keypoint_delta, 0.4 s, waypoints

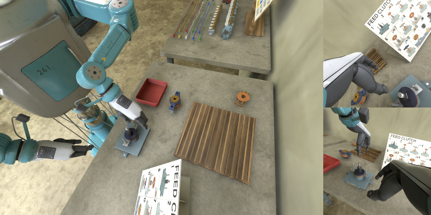R -324 486 179, 20 87 46, 93 -2 -36, 26, tips 15 18 124, 15 75 125, 7 44 74. L -136 471 248, 1 100 -1, -91 1 41, 39, tips 15 -10 126, 16 -86 127, 6 -44 89. Base. Camera 638, -7 83 55, 100 9 0

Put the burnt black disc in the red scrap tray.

R500500500496500502504500498t500500500m500500500 L500500500448501523552499477t501523497i505480497m498441536 B500500500
